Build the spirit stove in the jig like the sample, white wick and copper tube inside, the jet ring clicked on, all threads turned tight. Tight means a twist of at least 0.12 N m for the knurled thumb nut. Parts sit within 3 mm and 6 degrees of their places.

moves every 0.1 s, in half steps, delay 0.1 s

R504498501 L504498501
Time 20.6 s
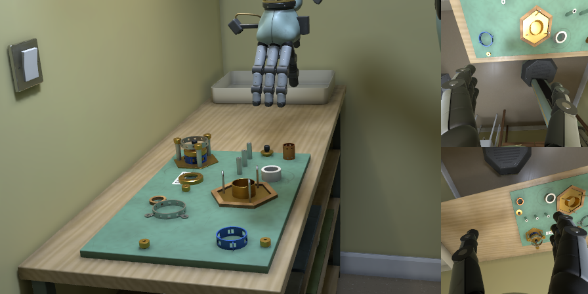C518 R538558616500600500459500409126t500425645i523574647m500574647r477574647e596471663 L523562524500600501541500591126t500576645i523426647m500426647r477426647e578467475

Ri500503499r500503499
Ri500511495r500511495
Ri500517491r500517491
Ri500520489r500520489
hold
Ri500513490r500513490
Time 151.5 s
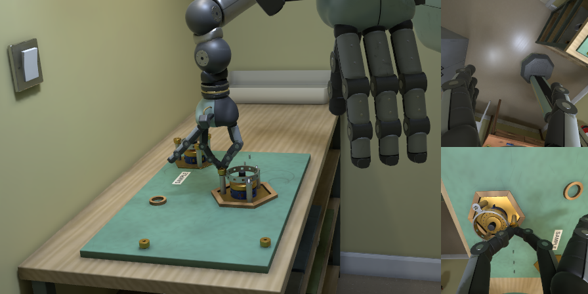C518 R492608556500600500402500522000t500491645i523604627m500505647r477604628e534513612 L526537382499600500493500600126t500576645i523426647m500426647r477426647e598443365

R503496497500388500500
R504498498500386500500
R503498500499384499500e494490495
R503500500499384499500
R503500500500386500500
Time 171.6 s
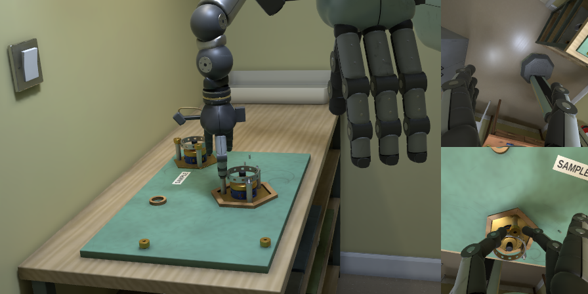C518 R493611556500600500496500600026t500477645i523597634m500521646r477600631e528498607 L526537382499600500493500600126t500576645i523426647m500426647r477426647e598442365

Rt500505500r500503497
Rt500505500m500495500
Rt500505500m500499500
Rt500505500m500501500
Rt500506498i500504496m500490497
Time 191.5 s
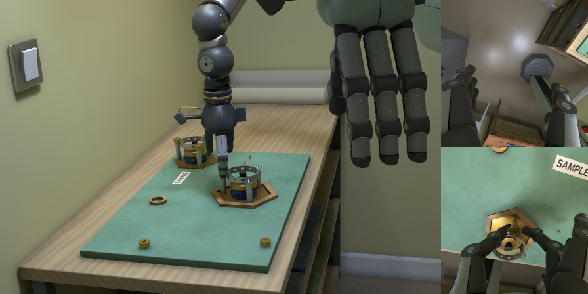C518 R493611556499600500495500600025t500478645i523600632m500521646r477597634e528498608 L526537382499600500493500600126t500576645i523426647m500426647r477426647e598443365

Rt500505500m500496500
R501500501
Rt500505500
Rt500505500m500496500
Rt500505500m500496500
Rt500501500m500501500
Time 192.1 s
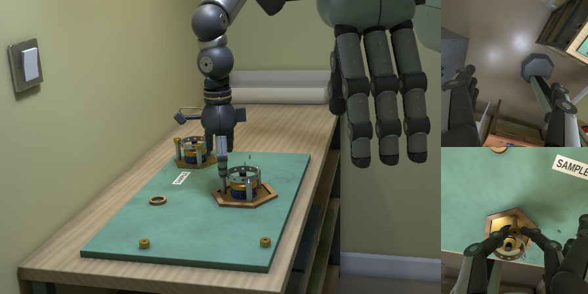C518 R493611556499600500496500600017t500482645i523602629m500517646r477598633e528498608 L526537382499600500493500600126t500576645i523426647m500426647r477426647e598443365

Rt500513495i500499502m500481492r500503497
Rt500525487i500497503m500464479r500501500
Rt500534479i500494505m500453466r500497502
Rt500528483i500494505m500460474r500494504
Rt500524488i500494505m500467481r500494505
R501498501500506500500t500519491i500494505m500472486r500493504
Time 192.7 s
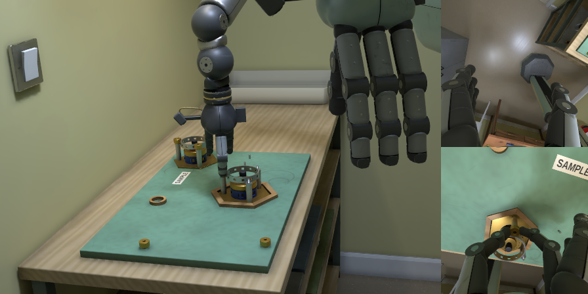C518 R493612556500600500496500600012t500485644i523597633m500515645r477594636e528498608 L526537382499600500493500600126t500576645i523426647m500426647r477426647e598443365

R503498503500540500500t500522489i500493505m500467482r500493504
R503498503500578500500t500526487i500493505m500463478r500493504
R503498503500594500500t500529484i500493504m500459473r500493504
R507498501500592500500t500531481i500493504m500456469r500493504
R510498498500558500500t500532480i500494504m500455466r500494503
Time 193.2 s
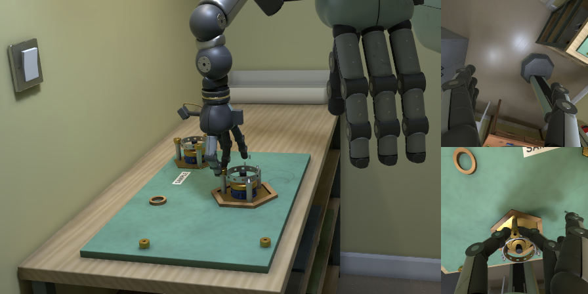C518 R492611557499600500549500587008t500486644i523588640m500512645r477584642e529500608 L526537382499600500493500600126t500576645i523426647m500426647r477426647e598443365

R517502493500520497500t500527483i500494503m500468476r500495502
R515502495
Rt500493503i500519486m500511507r500523485
Rt500492504m500508507
Rt500492503i500513491m500514506r500515491
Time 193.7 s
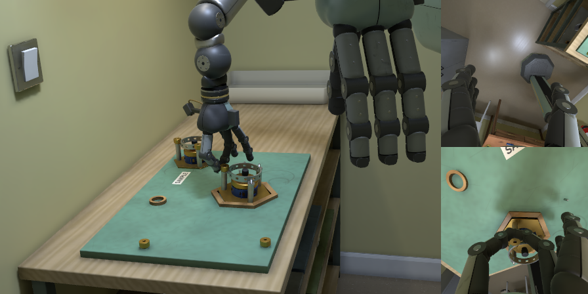C518 R492611557499600500564500577000t500491642i523590639m500501641r477589639e529501609 L526537382499600500493500600126t500576645i523426647m500426647r477426647e598443365

R515504495499498499500t500488503i500507494m500520506r500508494
Rt500487501m500526505
Rt500492501m500527505
Rt500496500m500513501
Rm500500499
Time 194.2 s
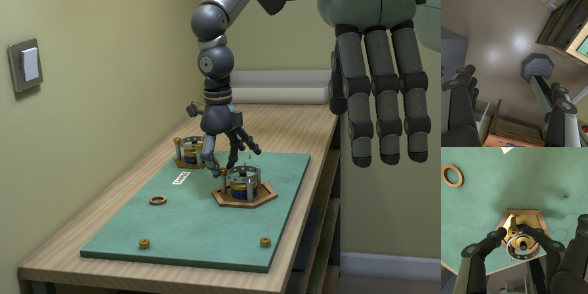C518 R494611557500600500563500577032t500477645i523602630m500526648r477601631e530502609 L526537382499600500493500600126t500576645i523426647m500426647r477426647e598443365

Rt500500499m500494499
Rm500493499
Rt500501500
hold
hold
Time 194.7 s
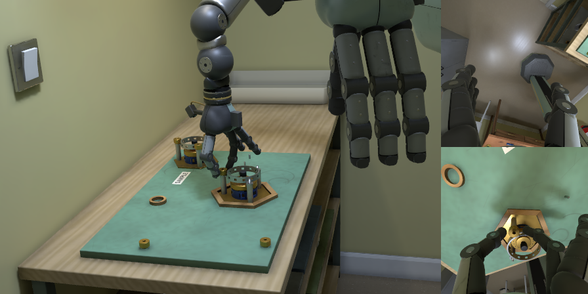C518 R493612556500600500563500577027t500477645i523602629m500522647r477601631e530502609 L526537382499600500493500600126t500576645i523426647m500426647r477426647e598443365

R503478500t500498500m500502500e496484499
R501460496t500497500
R507458477500504500500
R516466452500506500500
R524480425500510500500
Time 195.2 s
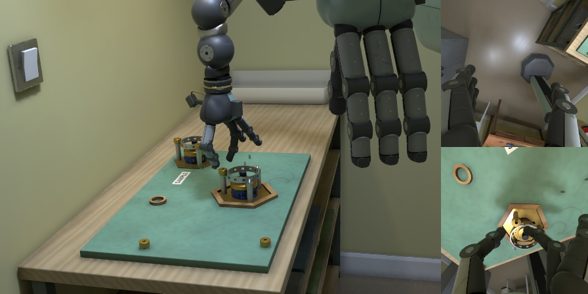C518 R494604553500600500565500576031t500475645i523602629m500524647r477601631e529498609 L526537382499600500493500600126t500576645i523426647m500426647r477426647e598443365

R530496403500514500500
R532510395500516500500
R532514392500518500500e444514415
R532516395500518500500
R534516396500518500500
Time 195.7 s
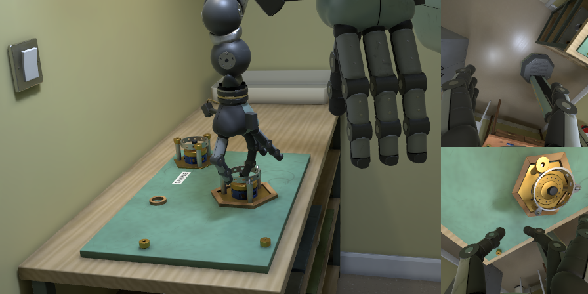C518 R502605526500600500575500566031t500474645i523602629m500524647r477601631e517500593 L526537382499600500493500600126t500576645i523426647m500426647r477426647e598443365

R532518398500520500500
R532520398500518500500
R531528405499514501500
R526536419499512501500
R518538447497508500500
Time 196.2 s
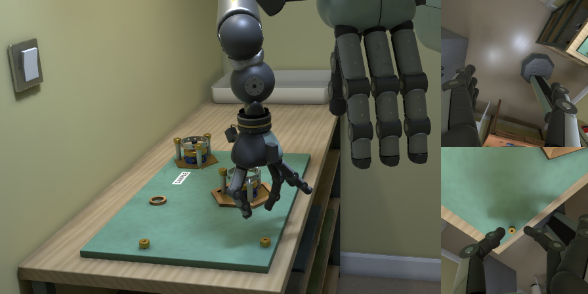C518 R510612499500600501584500554032t500474645i523602629m500524647r477601631e508508567 L526537381499600500493500600126t500576645i523426647m500426647r477426647e598443365

R508534475497504500500
R504520496500502500500
hold
hold
hold
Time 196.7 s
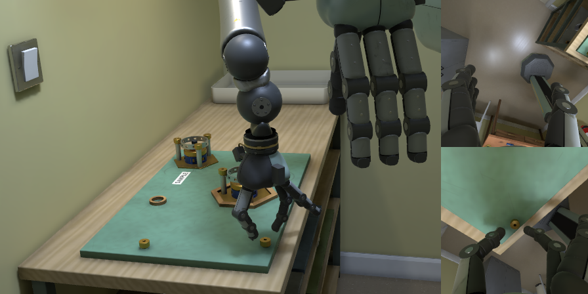C518 R512618494500600500586500551032t500474645i523602629m500524647r477601631e507514559 L526537382499600500493500600126t500576645i523426647m500426647r477426647e598442365

hold
hold
hold
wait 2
R502508504
R502518507
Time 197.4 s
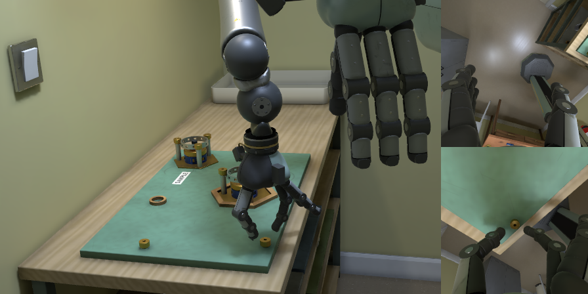C518 R511618493500600500586500551032t500474645i523602629m500524647r477601631e507514559 L526537381499600500493500600126t500576645i523426647m500426647r477426647e598443365

R502524507
R502520504
R503512503
hold
hold
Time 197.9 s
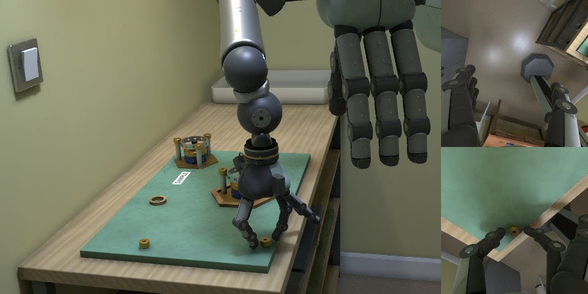C518 R512623494500600500586500551032t500474645i523602629m500524647r477601631e508517559 L526537381499600500493500600126t500576645i523426647m500426647r477426647e598443365

hold
R501500501t500504500m500496500
Rt500505500m500495500
R501500501t500505500m500495500
Rt500505500m500495500
Rt500505500m500495500
Rt500505500m500495500
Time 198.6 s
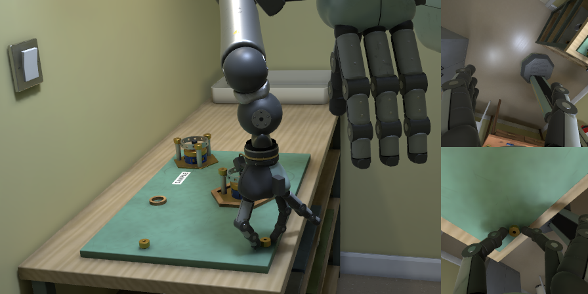C518 R512623494500600500586500551022t500479645i523602629m500519647r477601631e508518559 L526537381499600500493500600126t500576645i523426647m500426647r477426647e598443365

Rt500505500m500495500
Rt500502499m500496498
Rt500505497i500497503m500491496r500499500
R501500501t500508496i500494505m500486494r500496504
Rm500487495r500493506
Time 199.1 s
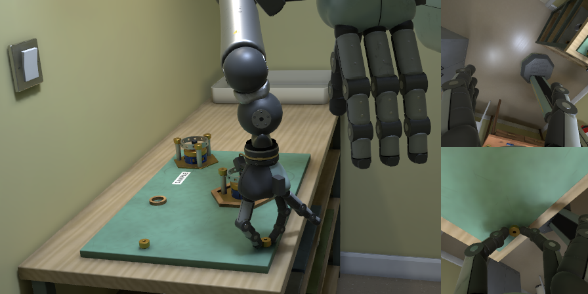C518 R512623494500600500586500551016t500482645i523601630m500515646r477600632e508518559 L526537381499600500493500600126t500576645i523426647m500426647r477426647e598443365

R501496501t500508497i500494505r500493505
R503482503i500494505r500493505e497486500
R501464508i500493505e495470509
R499446528i500493505r500494504
R497438548i500494504r500494504
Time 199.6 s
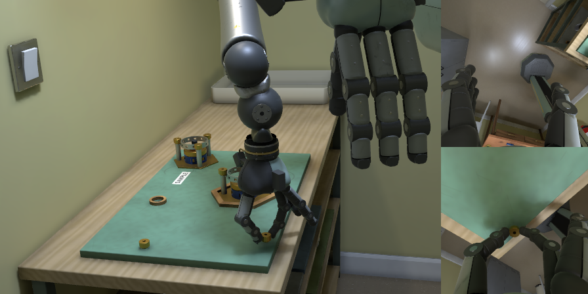C518 R511620495500600500586500551015t500483644i523593637m500515646r477591638e507515560 L526537381499600500493499600126t500576645i523426647m500426647r477426647e598443365

R494442570i500493504
R494456588
R493466595499502499500
R493474598i500496502
R492482600
